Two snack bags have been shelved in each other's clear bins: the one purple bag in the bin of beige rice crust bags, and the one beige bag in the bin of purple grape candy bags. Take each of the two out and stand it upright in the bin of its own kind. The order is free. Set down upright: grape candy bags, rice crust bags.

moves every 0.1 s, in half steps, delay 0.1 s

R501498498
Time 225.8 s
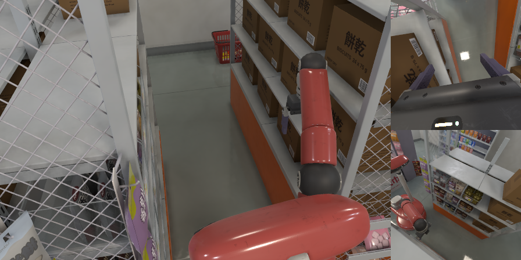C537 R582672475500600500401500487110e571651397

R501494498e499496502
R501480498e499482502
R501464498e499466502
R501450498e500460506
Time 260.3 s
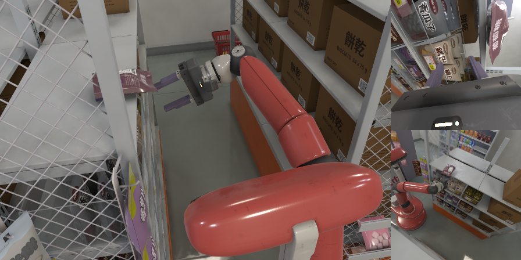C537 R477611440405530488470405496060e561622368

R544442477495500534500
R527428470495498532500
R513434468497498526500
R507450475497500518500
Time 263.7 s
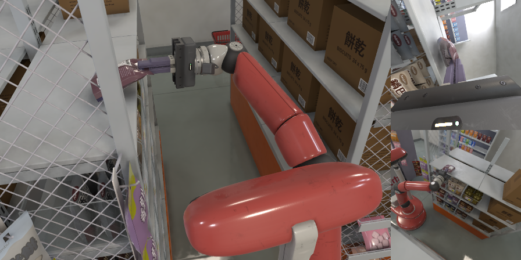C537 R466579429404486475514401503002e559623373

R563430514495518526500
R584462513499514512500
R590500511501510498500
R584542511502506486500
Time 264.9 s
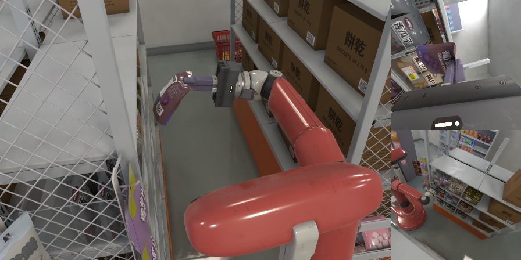C537 R490603438402484488516401502002e563621359

R496600513501500496500
R496600513
R497600512
R496600513499500498500
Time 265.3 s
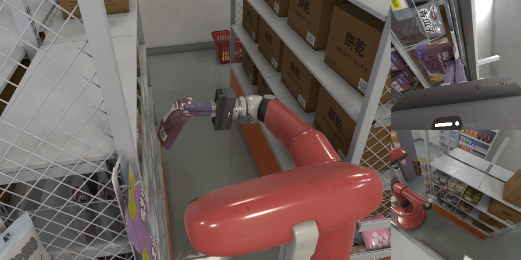C537 R489625441402486488514401501002e563621363

R496598513499500496500
R496600513
R495600511
R488598507
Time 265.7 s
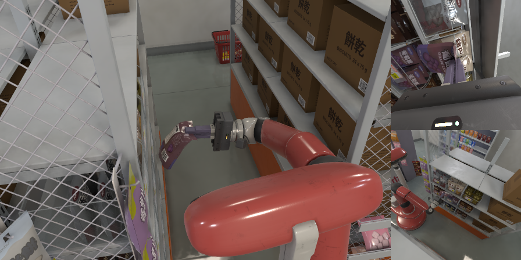C537 R488647444401488488512401502002e564623372

R483590501499500502500
R482570499501500504500
R487546496e506514537
R495520496e507508521
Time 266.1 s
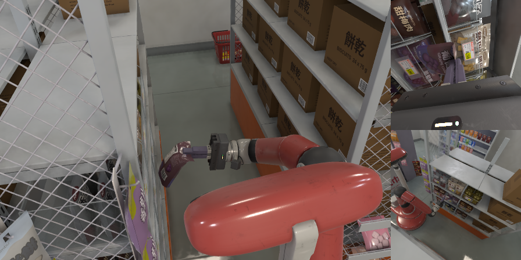C537 R484667445402486488514401502002e564627384

R501504498
hold
hold
R502498499499500502500
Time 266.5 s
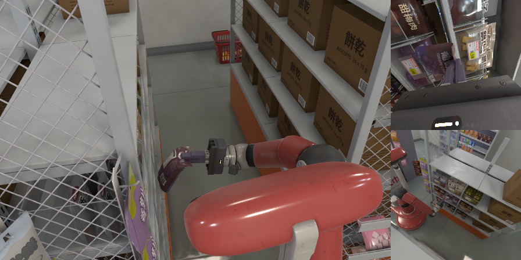C537 R483669445402486488513401501002e565627384

hold
hold
hold
hold
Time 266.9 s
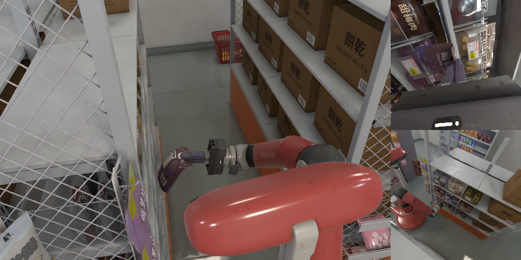C537 R483669445402486488514401502002e565627385

hold
hold
hold
hold
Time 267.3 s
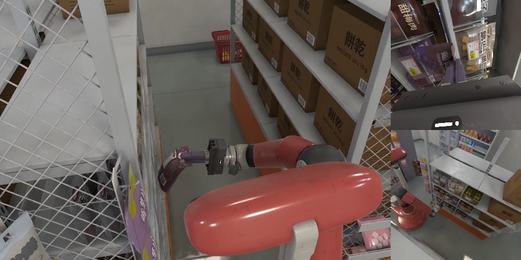C537 R483669445402486488514401502002e565627385

hold
hold
hold
hold
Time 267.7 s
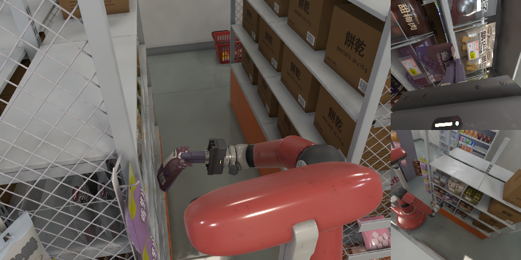C537 R483669445402486488514401502002e565627385

hold
hold
hold
hold
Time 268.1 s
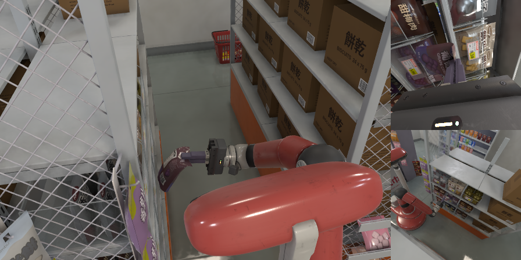C537 R483669445402486488514401502002e565627385

hold
hold
hold
hold
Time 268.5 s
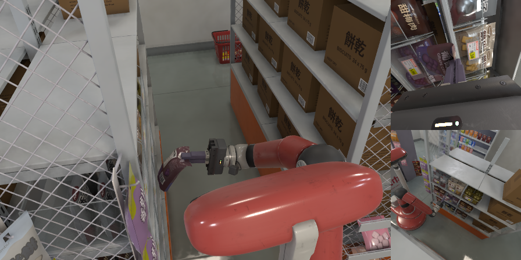C537 R483669445402486488514401502002e565627385

hold
hold
hold
hold
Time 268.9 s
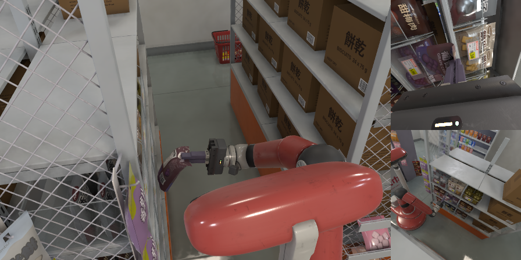C537 R483669445402486488514401502002e565627385

hold
hold
hold
hold
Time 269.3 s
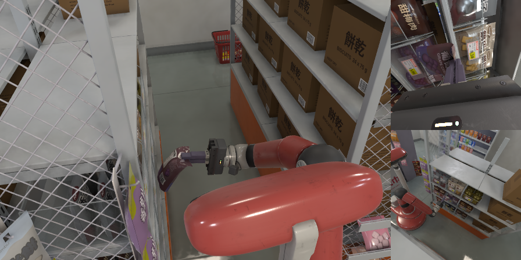C537 R483669445402486488514401502002e565627385

hold
hold
hold
hold
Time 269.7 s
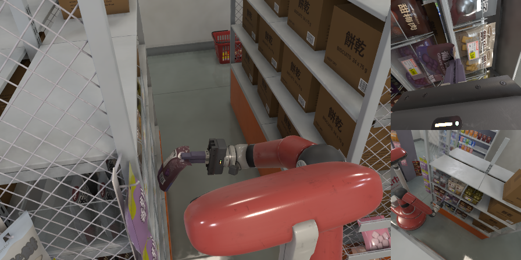C537 R483669445402486488514401502002e565627385

hold
hold
hold
hold
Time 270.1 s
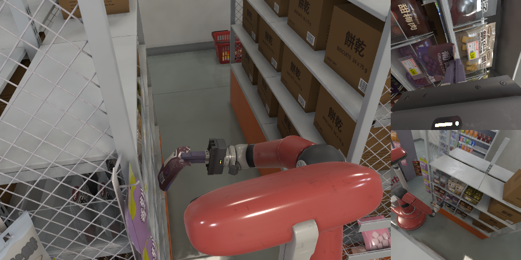C537 R483669445402486488514401502002e565627385

hold
hold
hold
hold
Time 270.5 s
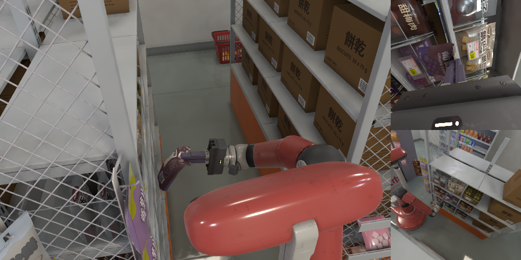C537 R483669445402486488514401502002e565627385

hold
hold
hold
hold
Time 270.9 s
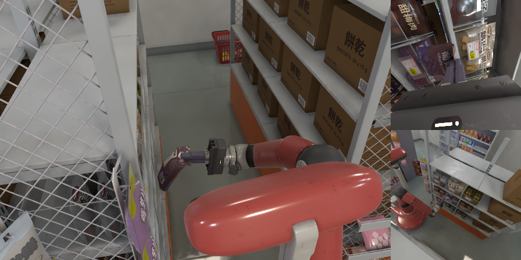C537 R483669445402486488514401502002e565627385

hold
hold
hold
hold
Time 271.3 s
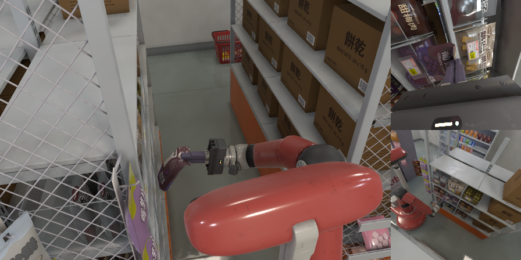C537 R483669445402486488514401502002e565627385

hold
hold
hold
hold
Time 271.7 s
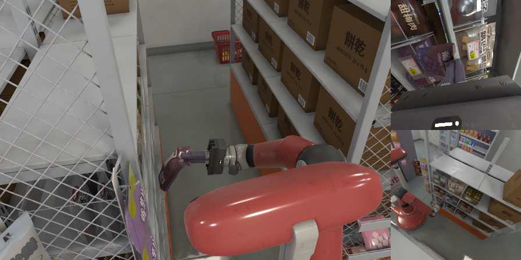C537 R483669445402486488514401502002e565627385

hold
hold
hold
hold
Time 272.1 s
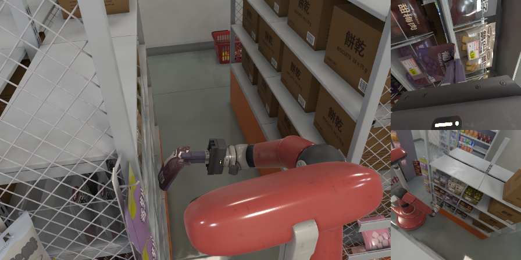C537 R483669445402486488514401502002e565627385

hold
hold
hold
hold
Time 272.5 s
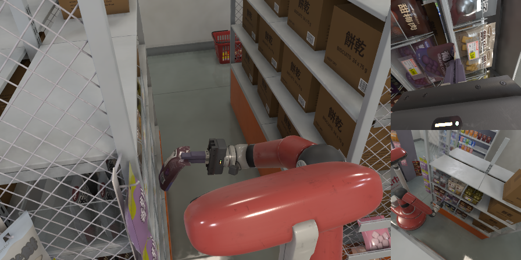C537 R483669445402486488514401502002e565627385

hold
hold
hold
hold
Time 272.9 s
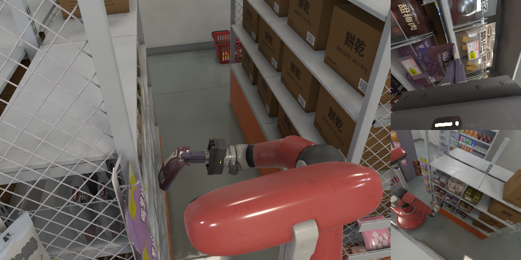C537 R483669445402486488514401502002e565627385

hold
hold
hold
hold
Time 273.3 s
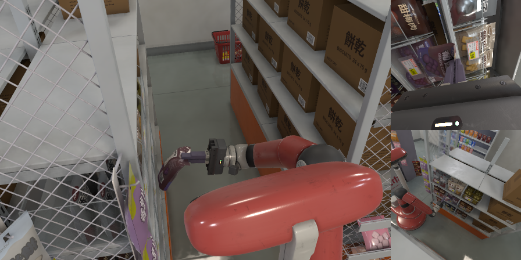C537 R483669445402486488514401502002e565627385

hold
hold
hold
hold
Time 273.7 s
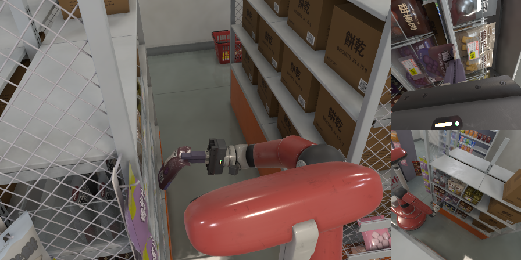C537 R483669445402486488514401502002e565627385

hold
hold
hold
hold
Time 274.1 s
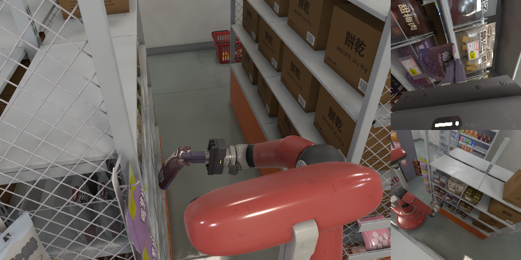C537 R483669445402486488514401502002e565627385

hold
hold
hold
hold
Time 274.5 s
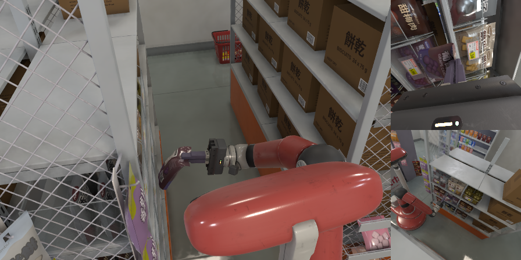C537 R483669445402486488514401502002e565627385

hold
hold
hold
hold
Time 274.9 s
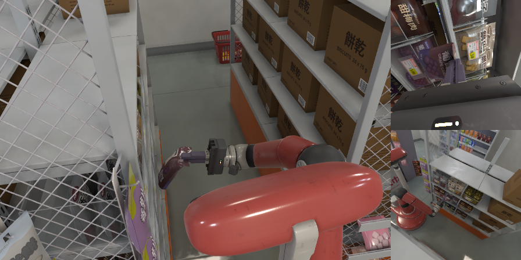C537 R483669445402486488514401502002e565627385

hold
hold
R500498500
R487498501500498500500
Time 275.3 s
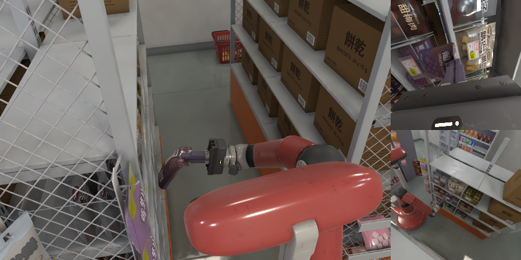C537 R483669445402486488514401502002e565627385

R471500500
R455504498500498500500
R445504497501498498500
R440506493502498494500
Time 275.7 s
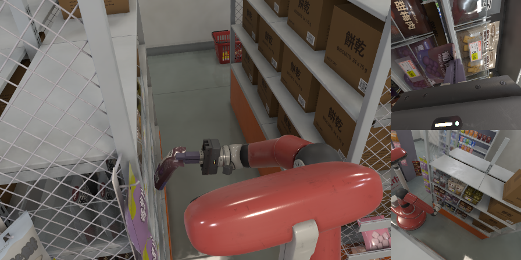C537 R477670445402486486514401502002e563628387

R442508492503498490500
R455512491503500480500
R469516493504502470500
R481516495503500466500
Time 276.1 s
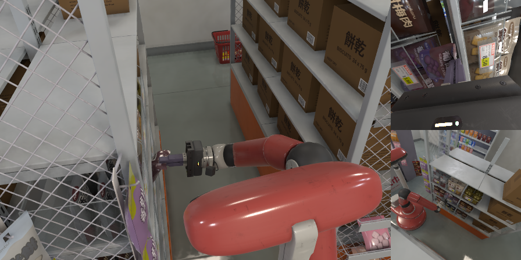C537 R465672444401495485505400501002e560629388

R484520498503500466500
R486524498505500466500
R490524497505500466500
R494520498504500472500
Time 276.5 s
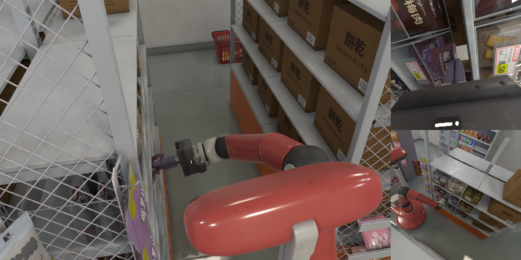C537 R461677443403520485480402498002e558627384

R496512499503502480500
R499506498503502488500
R501500498501500496500
hold
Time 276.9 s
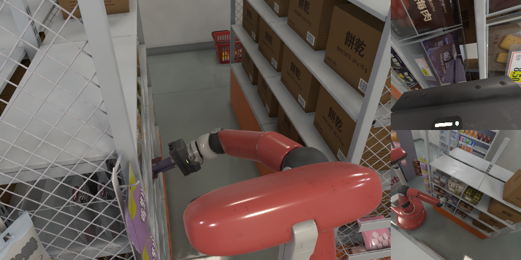C537 R459680443407535487465406496002e556626382

hold
hold
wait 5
R501504488498502493500
R498514479494502484500
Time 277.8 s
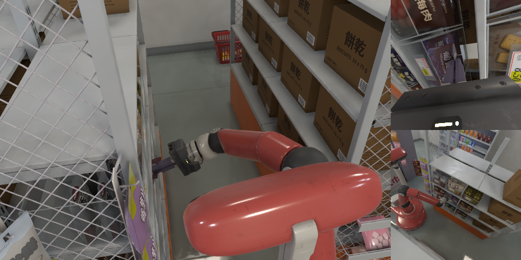C537 R459680443408535486465407496002e556626382

R493530479494502476500
R489548489498500470500
R485556494501498473500
R482552499505500481500
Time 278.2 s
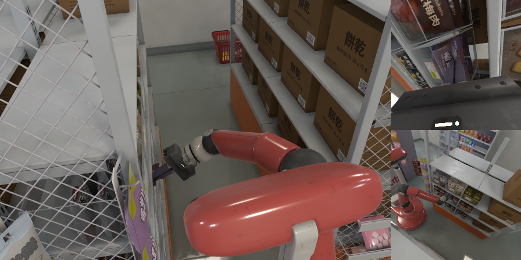C537 R458687440414549486450413499002e554626381

R481538501508500488500
R483524501507500490500
R489510501
R498500499502500499500
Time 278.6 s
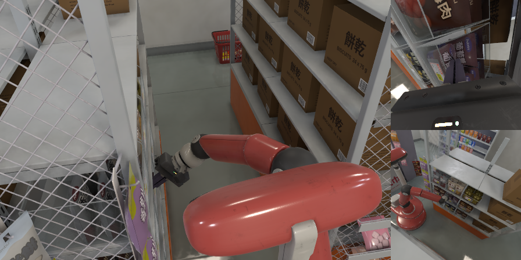C537 R453696440421559488441420495002e551628384

hold
hold
hold
hold
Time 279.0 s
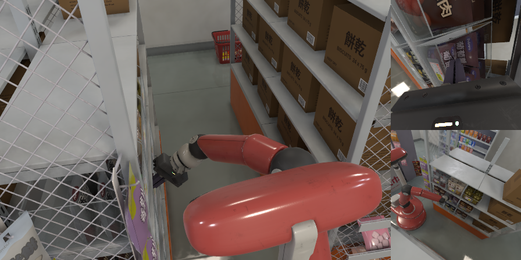C537 R453697440421560488440420494002e550628384

hold
hold
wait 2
R496490499500500500523
R492482498500500500540
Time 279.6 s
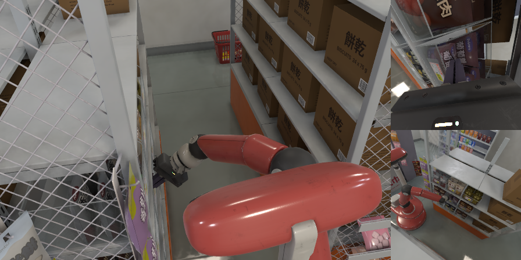C537 R453696440421560488440420494002e550628384

R492476498500500500540
R496474499
R506470500
R518462501499500502503
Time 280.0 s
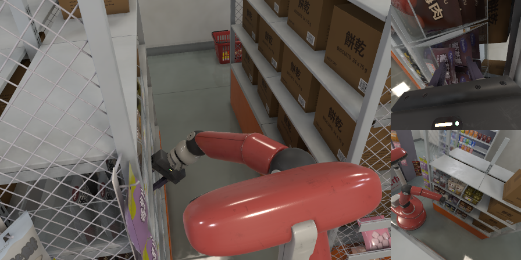C537 R451693440421561488440420494048e550628383

R541446503500500506500
R563438505499500510510
R574458509497500512500
R574464510498500514500
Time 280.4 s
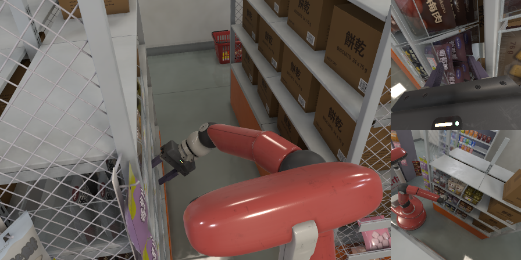C537 R461683441418556488444417494061e554625379

R576464509500500516500
R574464509498500516500
R560470507499500512500
R543480504500500508500
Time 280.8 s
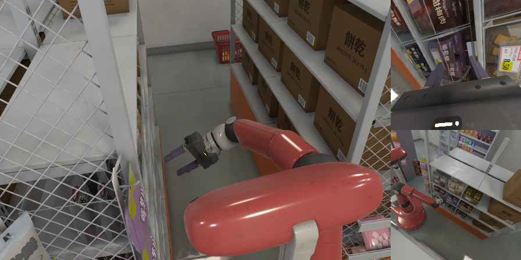C537 R477676443412546488454411496061e559623373

R523488500
R508494500499500502500
R502498499
hold
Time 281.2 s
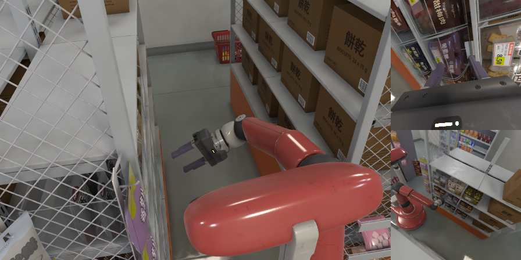C537 R481674444411544488456410496061e561623372

hold
hold
hold
hold
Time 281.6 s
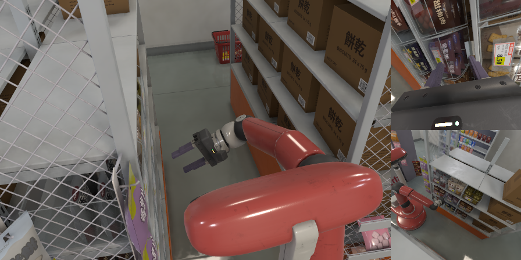C537 R481674444411544488456410496061e561623372

hold
hold
hold
hold
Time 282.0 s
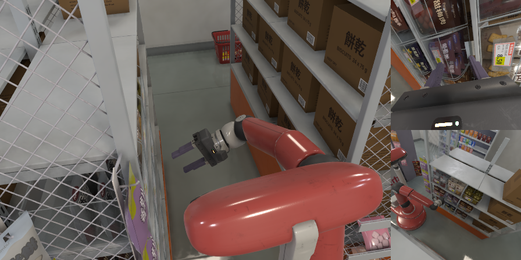C537 R481674444411544488456410496061e561623372

done
